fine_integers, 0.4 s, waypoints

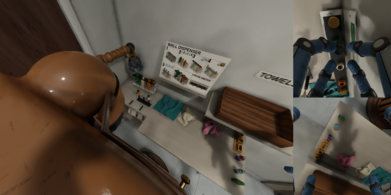R 488 -454 468, 0 0 -100, 0 100 0, 195, tips 0 -110 179, 109 0 179, 0 109 179, -109 0 179. L 637 760 254, 22 5 -97, 60 79 17, 40, tips 0 30 179, 30 0 179, 0 -29 179, -30 0 179. Base. Head 45 53. Camera 88 53 946, 42 42 -80, 71 -70 0
48750,-45363,46812,-2,-31388,-7,19540,0,-10958,17893,10937,-11,17900,5,10936,17900,-10937,-11,17899,63700,75971,25376,9561,27850,1718,3979,0,2999,17913,2957,37,17864,12,-2939,17873,-2951,9,17868,0,0,0,7896,9303

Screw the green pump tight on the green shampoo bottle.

48715,-45318,46847,2,-31403,-1,19540,0,-10956,17894,10935,-12,17901,5,10935,17900,-10935,-12,17901,63552,75971,25162,-1793,29139,520,3939,0,3009,17912,2939,80,17875,-4,-2852,17843,-2977,8,17867,-9,7,-1,7893,9304
